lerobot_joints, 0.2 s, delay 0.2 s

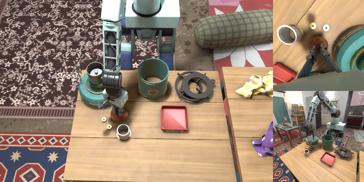R joints 19 52 6 102 -10 27 22, 503 -127 43, 0 0 -100, -48 -88 0, 14. Torso joints 388. Base. Camera 1042 11 1134, -51 -4 -86, -4 100 -3
{"j1.pos": 19.3, "j2.pos": 51.7, "j3.pos": 5.6, "j4.pos": 101.9, "j5.pos": -10.1, "j6.pos": 27.2, "j7.pos": 22.0, "grip.pos": 11, "t1.pos": 388.2, "forward.pos": 0.0, "left.pos": 0.0, "turn_left.pos": 0.0}

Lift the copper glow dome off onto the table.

{"j1.pos": 19.3, "j2.pos": 51.7, "j3.pos": 5.6, "j4.pos": 101.9, "j5.pos": -10.1, "j6.pos": 27.2, "j7.pos": 22.0, "grip.pos": 23, "t1.pos": 388.1, "forward.pos": -0.1, "left.pos": -0.1, "turn_left.pos": 0.0}
